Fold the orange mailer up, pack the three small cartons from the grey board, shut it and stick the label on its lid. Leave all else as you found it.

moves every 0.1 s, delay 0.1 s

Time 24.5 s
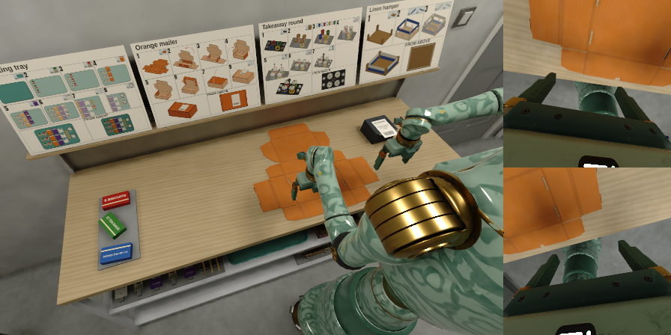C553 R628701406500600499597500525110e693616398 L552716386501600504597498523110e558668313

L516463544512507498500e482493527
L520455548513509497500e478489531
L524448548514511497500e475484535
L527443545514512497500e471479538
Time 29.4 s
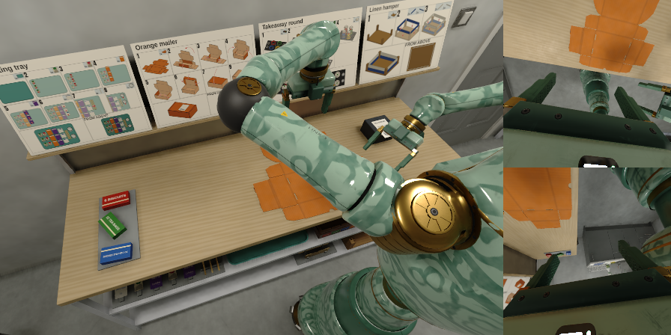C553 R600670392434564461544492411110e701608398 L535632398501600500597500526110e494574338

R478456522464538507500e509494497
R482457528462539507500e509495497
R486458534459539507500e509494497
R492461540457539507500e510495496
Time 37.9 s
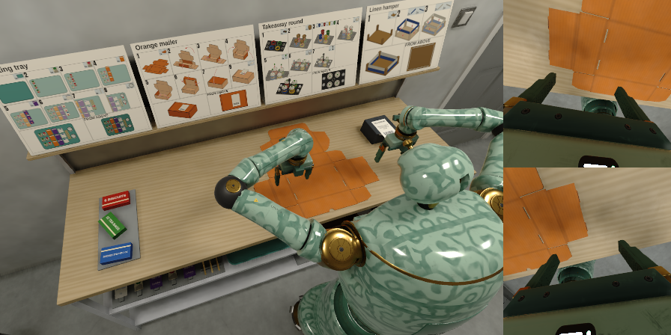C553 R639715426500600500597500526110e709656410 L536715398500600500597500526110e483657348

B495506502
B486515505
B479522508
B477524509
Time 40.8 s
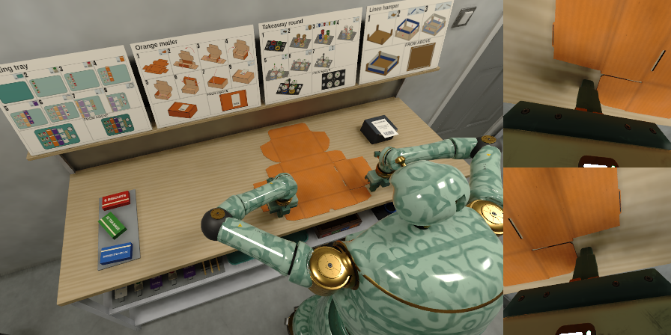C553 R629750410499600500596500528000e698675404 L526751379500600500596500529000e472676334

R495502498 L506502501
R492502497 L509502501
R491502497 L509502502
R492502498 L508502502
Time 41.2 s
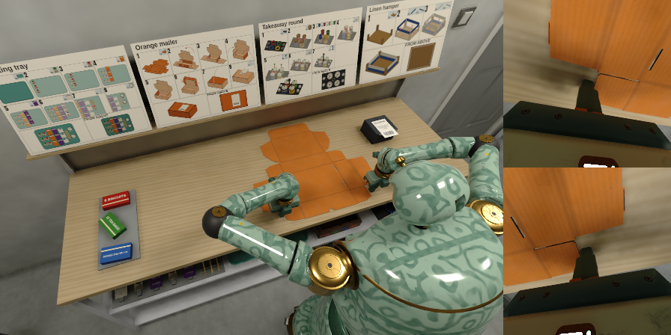C553 R627750409500600500596500528000e695675405 L528751379500600499596500529000e473676336

R494501499 L506501502
R496499500 L504499501
R495496499 L504496501
R495492499 L504492501
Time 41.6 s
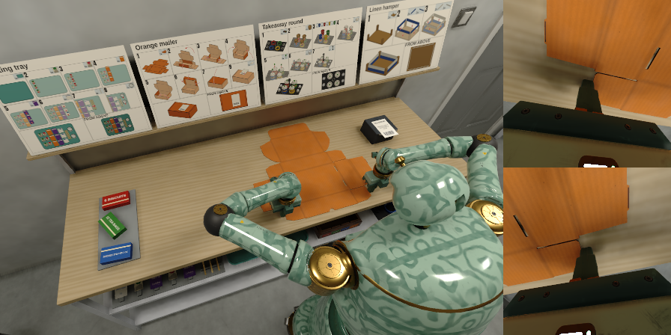C553 R626750409501600500596499528000e694675405 L528750380499600499596501529000e474676337

R495488498 L505488500
R493484497 L507485501
R492483497 L509483501
R490483497 L511483502
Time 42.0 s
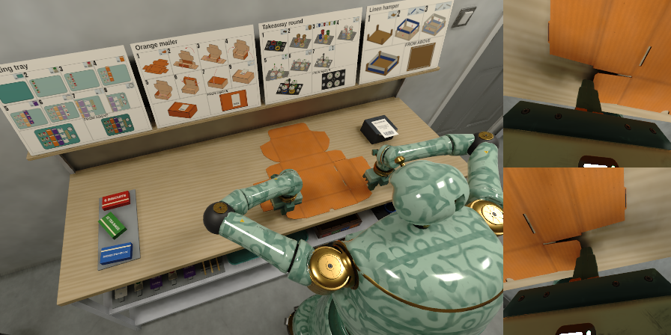C553 R625744409501600500596499528000e694671405 L529745380499600499596501529000e474672337

R491487497 L510486501
R504499500 L496499498
R518513504 L482513495
R518520504499500502500 L482520495501500498500
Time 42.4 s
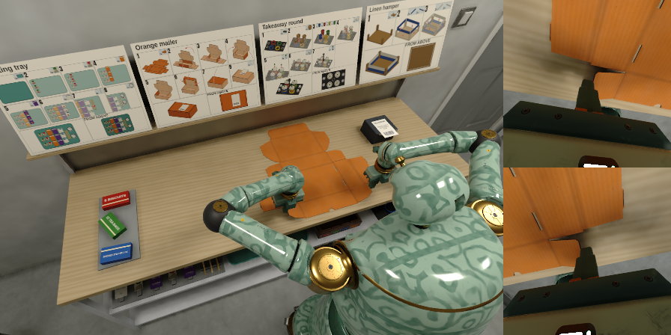C553 R627743409500600500596500528000e696671404 L527744379500600499596500529000e473672335

R508520502499500503500 L492519497501500498500
R497514499500500503500 L504514501501500497500
R490507497500500504500 L510507503501500496500
R489501496499500504500 L511501502502500496500
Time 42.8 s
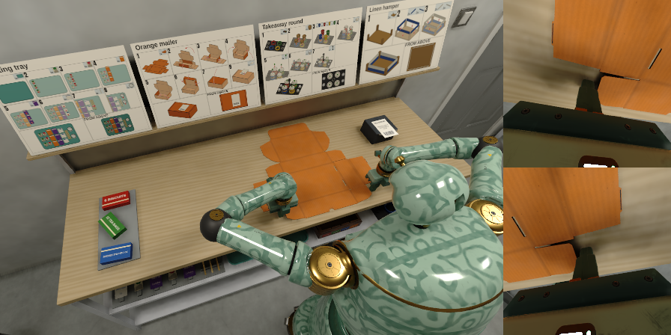C553 R627749409496600499596505528000e698676403 L527750379504600501596496529000e472677333

R492498497499500504500 L508498501502500496500
R495494498499500505500 L506494501501500494500
R494491498498500509500 L506491501502500491500
R493489498496500513500 L507489500503500488500
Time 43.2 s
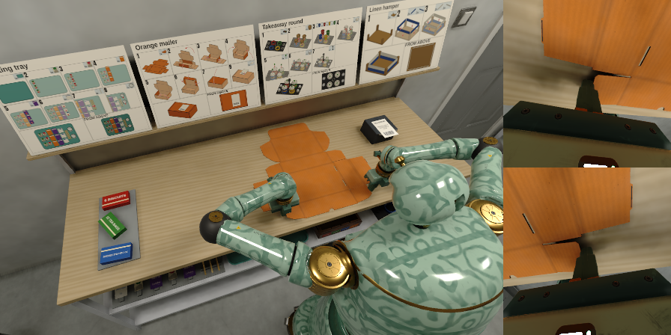C553 R625747409488599497595512528000e701677402 L529748380512599503595488529000e471677330

R492488497496500516500 L508489501504500485500
R490488496495500517500 L511488501504500482500
R489488496495500517500 L512488501504500482500
R491493497497500512500 L509493501503501488500
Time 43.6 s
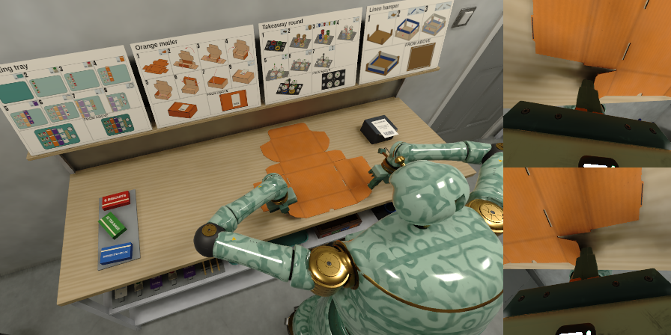C553 R622742408466594490590535526000e709679396 L533743381534594510589465528000e468679321

L504498501
L501499500
hold
hold
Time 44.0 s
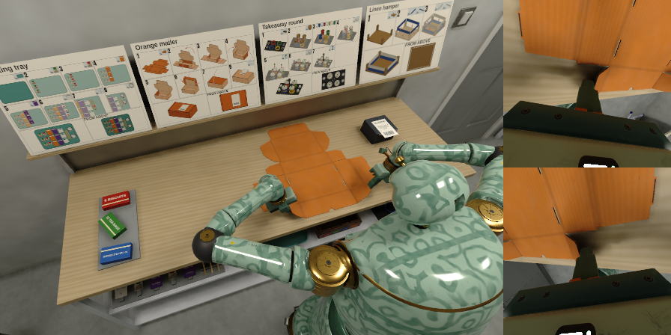C553 R621742407462592489588539526000e710680395 L533742381538592511588461527000e467680320

R500499500
hold
L501499499
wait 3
R492495497498500508500 L507495501502500492500
R485490495496500515500 L515490503504500485500
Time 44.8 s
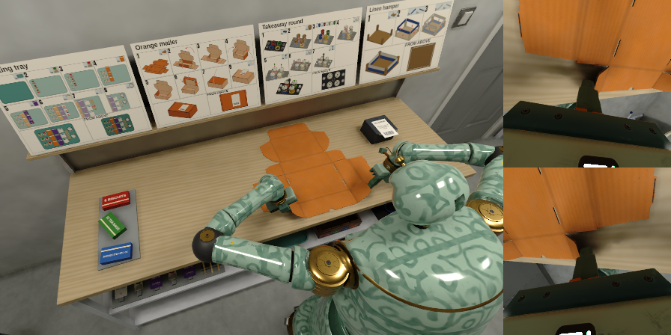C553 R620742407461592489588540526000e710680395 L534742381538592511588460526000e467680319

R480489494496500516500 L521489504504500485500
R476491494497500512500 L524491505503500488500
R475495493499500504500 L525495506501500496500
R475499493501500496500 L524499506499500504500
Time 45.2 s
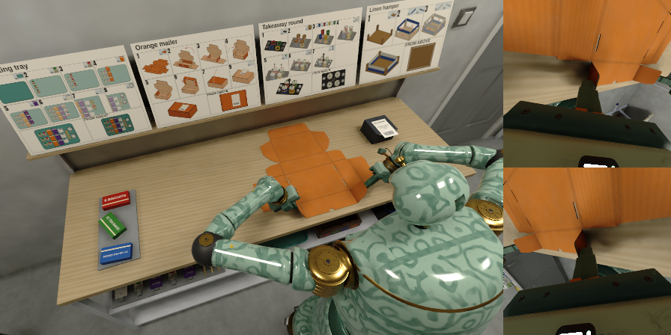C553 R612738405445582484579557523000e709682396 L543738384555582516578443524000e468682320

R476504493503500490500 L524504506497500510500e514492539
R478509494503500487500 L523509505497500513500
R481514495504500487500 L519514505497500513500
R484518496504500488500e463494520 L516517504498500512500
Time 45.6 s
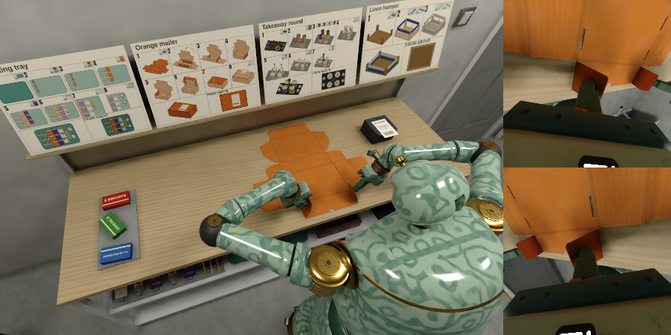C553 R602740402458590487586544525000e694680405 L552741386542590512586456526000e474679337

R488520496503500490500 L512521503498500510500
R493520497502500493500 L508521501498500508500
R497514498501500496500 L504514500
R500503499 L501503500
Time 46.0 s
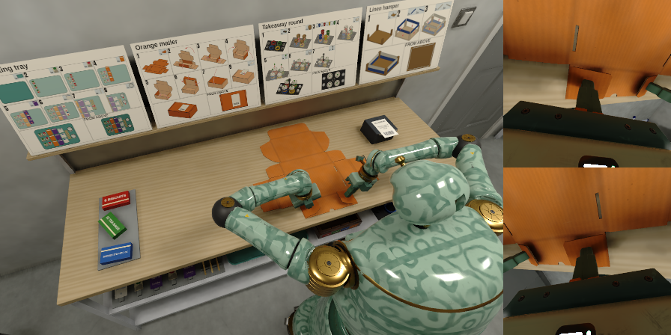C553 R598748401469595491591532527000e684680409 L557748388530595509591469528000e480680346

R503493500 L497492499
R508482502 L492481497500500500500
R517473504501500499500 L484473495500500502500
R524474505501500496500 L477474493499500504500
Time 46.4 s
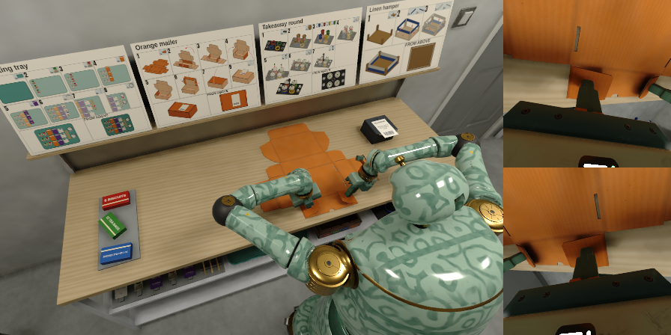C553 R600743402470595491591531527000e688675408 L554744387529595509591469528000e478676343

R532482508502500491500 L468482491498500508500
R538490511502500488500 L461490492497500511500
R540497520502500489500 L456497499497500510500
R539501530502500492500 L453500508497500508500
